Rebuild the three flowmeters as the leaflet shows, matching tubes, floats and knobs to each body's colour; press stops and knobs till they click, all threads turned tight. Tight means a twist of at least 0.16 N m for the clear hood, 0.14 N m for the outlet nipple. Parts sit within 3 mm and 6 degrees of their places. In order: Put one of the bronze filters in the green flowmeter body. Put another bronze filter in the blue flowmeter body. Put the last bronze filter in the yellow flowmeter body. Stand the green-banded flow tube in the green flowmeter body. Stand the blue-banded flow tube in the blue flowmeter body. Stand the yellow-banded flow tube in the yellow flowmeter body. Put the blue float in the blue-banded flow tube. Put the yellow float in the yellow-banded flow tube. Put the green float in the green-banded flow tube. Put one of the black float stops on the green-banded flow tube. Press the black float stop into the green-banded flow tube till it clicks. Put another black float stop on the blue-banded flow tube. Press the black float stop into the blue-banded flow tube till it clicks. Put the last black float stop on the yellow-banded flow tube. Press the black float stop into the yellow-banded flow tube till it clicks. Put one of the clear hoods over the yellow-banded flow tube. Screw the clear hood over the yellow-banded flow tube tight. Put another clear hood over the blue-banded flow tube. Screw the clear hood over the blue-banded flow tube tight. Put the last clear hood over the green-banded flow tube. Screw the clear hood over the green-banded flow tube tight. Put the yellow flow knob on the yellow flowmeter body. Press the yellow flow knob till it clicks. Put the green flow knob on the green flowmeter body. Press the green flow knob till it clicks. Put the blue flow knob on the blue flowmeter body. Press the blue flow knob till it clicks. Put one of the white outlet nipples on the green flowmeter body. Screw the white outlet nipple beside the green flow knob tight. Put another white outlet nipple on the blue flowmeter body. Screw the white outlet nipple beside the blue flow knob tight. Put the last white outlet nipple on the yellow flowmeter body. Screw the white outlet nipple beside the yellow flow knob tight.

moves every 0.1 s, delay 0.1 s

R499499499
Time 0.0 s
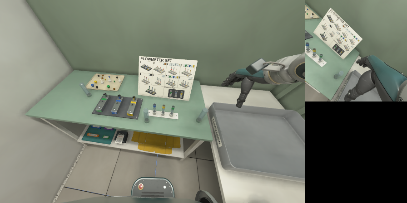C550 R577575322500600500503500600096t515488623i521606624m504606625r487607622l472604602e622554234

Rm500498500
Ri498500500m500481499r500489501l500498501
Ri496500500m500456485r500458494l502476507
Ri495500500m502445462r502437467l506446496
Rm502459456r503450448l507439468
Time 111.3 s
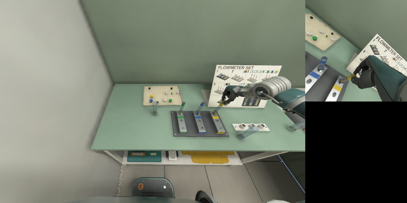C550 R601615344500600500501500600000t515536625i516558626m507544567r490541559l478541553e621558240

hold
R498501499
hold
hold
hold
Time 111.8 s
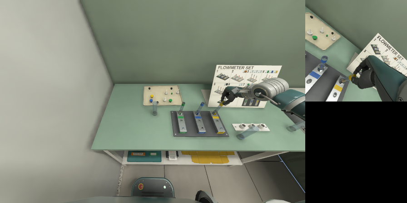C550 R601617345500600500501500600000t515536625i516558626m507544567r490541559l478541553e621558241

Rt501505499i501495499
Rt500501500i500498500
R499499499t500499500i500501500
Rt500499500
Rt500498499i500502499
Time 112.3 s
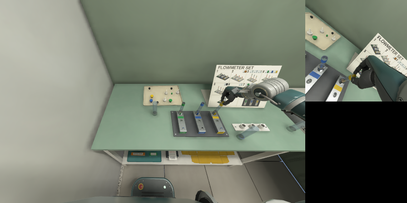C550 R601617345500600500501500600002t515535625i516559626m507544567r490541559l478541553e621558241

Rt500498500i499503500
Rt500495500i499505500m500500502r500500501l500499501
Ri499503500r500500503
Rt500497500m500500502r500500504l500500502
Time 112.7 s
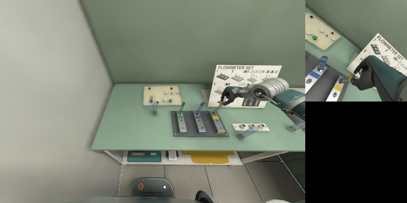C550 R601617345500600500501500600007t515531625i515563626m507544568r490541560l478540554e621558241

Rm500500502l500500502
Rm500500502r500500502
Rm500500502r500500502l500500502
Rm500500502
Rm499500502r500500502l501500502
R499498499t501498500i500502500m499500502r500499501
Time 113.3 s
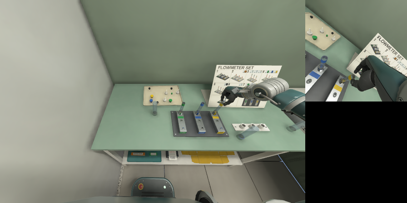C550 R601617345500600500501500600009t515530625i515564626m507544571r490541565l478540557e621558241

R499493499m500500502r500499501
R497487500m500500502l500499501
R490483506
R481484514
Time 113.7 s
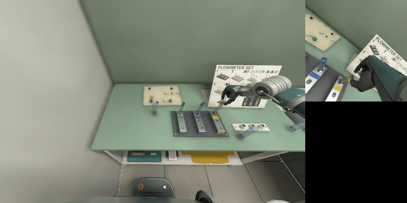C550 R601613345500600500502500600012t515528625i515566626m506544574r490540566l478540559e621558240

R470491523
R462499530l501500501e492503540
R459506533e489502543
R459510533
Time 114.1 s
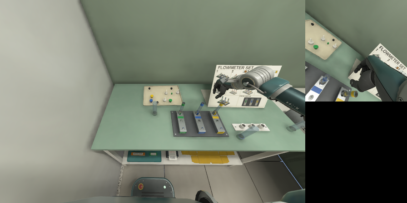C550 R589611356500600500501500600012t515528625i515566626m506544574r490540566l479539559e619559252

R459513532
R459514532
R460515532
R460516532
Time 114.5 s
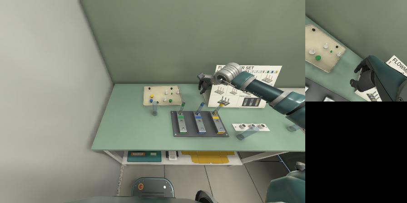C550 R572617369500600499501501600012t515528625i515566626m506544574r490540566l479539560e613561270

R460517532
R460518532
R460519532
R461520531501500499500
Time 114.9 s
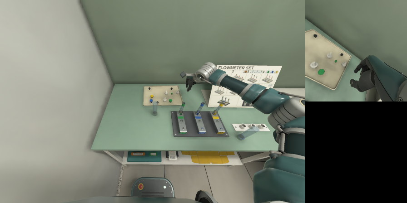C550 R557624383500600499501501600012t515528625i515566626m506544574r490540566l479539560e601566286

R464522528
R468523525
R474523520
R480523515
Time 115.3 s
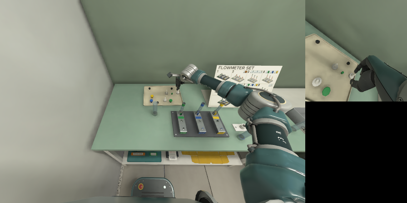C550 R543634395501600499501501600012t515528625i515566626m506544574r490540566l479539560e587571299

R488521509
R494518504
R497513500
R499509499
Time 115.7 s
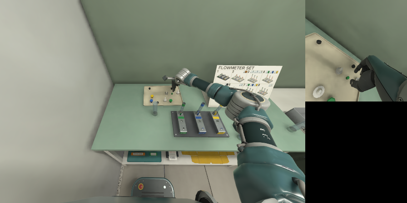C550 R539643398501600500501500600012t515528625i515566626m506544574r490540566l479539560e579575303

hold
hold
hold
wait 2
R498503499
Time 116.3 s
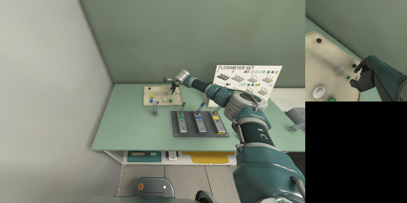C550 R539644399501600500501500600012t515528625i515566626m506544574r490540566l479539560e578577303

R498507499
R498514500
R498517500
R498517500
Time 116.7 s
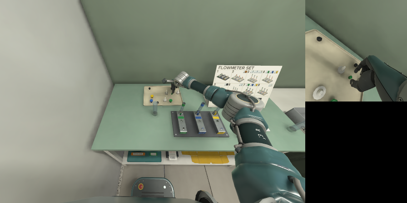C550 R538648399501600500501500600012t515528625i515566626m506544574r490540566l479539560e577578303

R499513499t500504500i500496500
R499509499t500506500i501494500
R499505499t500506500i501494500
R499502499t500506500i501494500
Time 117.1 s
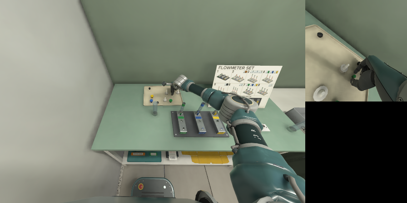C550 R538654399501600500501500600005t515532625i516561626m506544574r490540566l479539560e575581303

Rt499506500i500494500
Rt499506500i500494500
Rt500504498i500496498l500500499
Rt501506497i501494497m500500497r500500498l500500498
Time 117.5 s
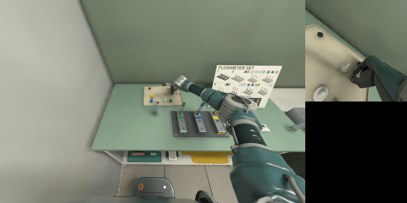C550 R538654399501600500501500600000t515536626i516558627m506544574r490540566l479539560e574581304

Ri501494497r500500497l500500497
Rm500500497r500500497
Rm500500497r500500497l500500497
R499498498m500500497r500500497
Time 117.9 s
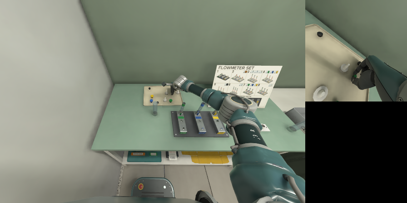C550 R538654399501600500501500600000t515536624i516557625m506544571r490540563l479539557e574581303

R499493499m500500497r500501498l500501498
R500487498m500500497r500501498
R500478492500498500500l500501499
R500472485500496500500
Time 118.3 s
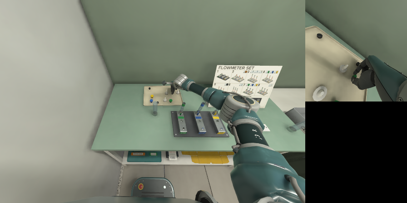C550 R538651399501600500501500600000t515536624i516557625m506544567r490541560l478540554e575580303

R502466475500493500500
R503464466500491500500
R504463459499489500500
R504464457499487500500
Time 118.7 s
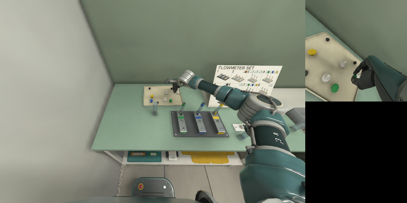C550 R539637388501600501491499600000t515536624i516557625m506544567r490541560l478541554e587574298

R504465456499486500500
R504467455499486500500
R504467455499486500500
R504468455499487500500
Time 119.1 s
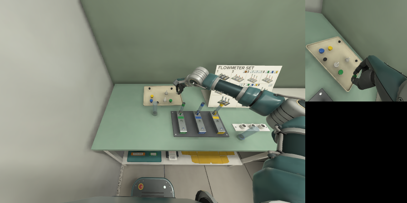C550 R541623371501600501472499596000t515536624i516557625m506544567r490541560l478541554e601567286

R504470456499488500500
R503474458499489500500
R503479462499491500500
R502485466499493500500e514492475
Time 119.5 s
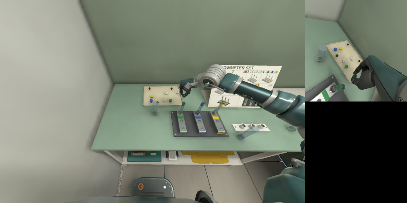C550 R543611354501600501457500590000t515536624i516557625m506544567r490541560l478541554e611561274

R501497475499495501500e509493482
R500506484e506500487
R500510492499499500500e502503495
R499508497
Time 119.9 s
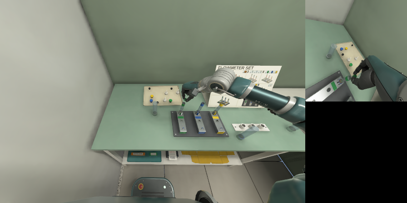C550 R544611345501600501452500588000t515536624i516557625m506544567r490541560l478541554e615560266

hold
R499501499
hold
hold
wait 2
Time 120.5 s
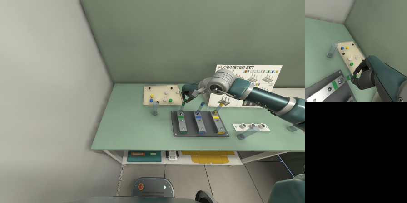C550 R544612345501600500452500588000t515536624i516557625m506544567r490541560l478541554e615559266

hold
R498500499
R498502499
R497503500
R497504500
R497504500
R498503499
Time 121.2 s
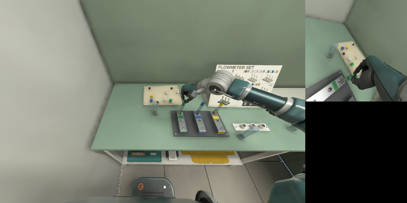C550 R544613345501600500452500587000t515536624i516557625m506544567r490541560l478541554e614560267

R498502499
R498503499
R499504499
R499504499
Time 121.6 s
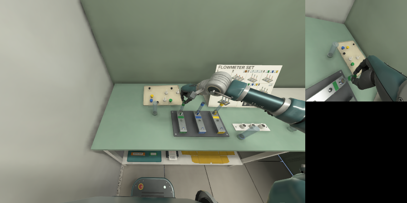C550 R543615345501600500452500588000t515536624i516557625m506544567r490541560l478541554e614560267

R499503499
hold
hold
hold
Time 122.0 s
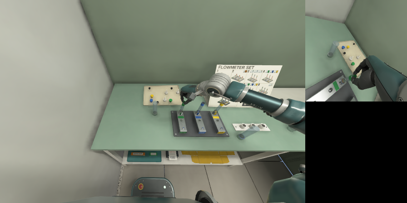C550 R543616345501600500452500588000t515536624i516557625m506544567r490541560l478541554e614561267

Rt501503499i501497499
Rt499500500i500499500
R499499499t500499500i500501500
Rt500498500i499502500
Rt500498500i499503500
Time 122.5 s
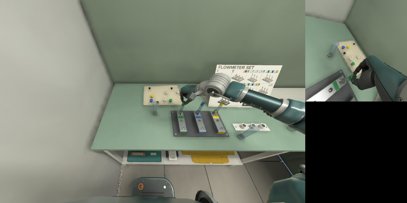C550 R543616345501600500452500587002t515534624i516558626m506544567r490541560l478541554e614561267

Rt500497500
Rt500497500i499504500m500500502r500500502l500500501
Ri500503500m500499503r500499504l501499503
Rm500499504r500499504l501498503
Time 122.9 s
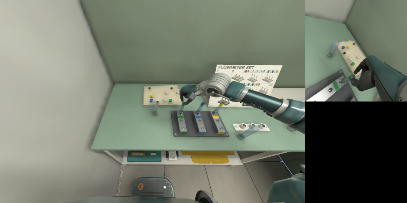C550 R543616345501600500452500587006t515531624i515561626m506544568r490541561l478540555e614561267

Rm500499504r500500504l501498503
Rr500500502l500500502
Rm500500502r500500502l500500502
Rm500501502
Rl500500501
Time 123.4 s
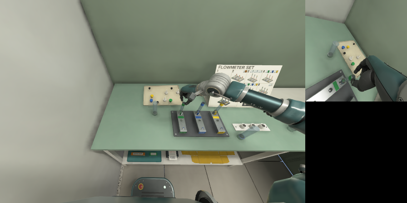C550 R543616345501600500452500588007t515531624i516563626m506543573r490540566l479539559e614561267

R499497499t500495500i499505500
R499492499t500494500i499506500
R494489503500505500500
R485492510500513500500
R476500517500522500500
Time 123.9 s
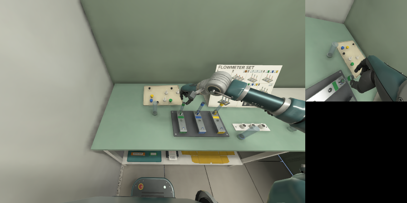C550 R543614346501600500454500589015t515526624i515568626m506544574r490540566l479539559e614560268

R470510523500531500500
R469516524500536500500
R470518523501538499500
R473518520501539499500
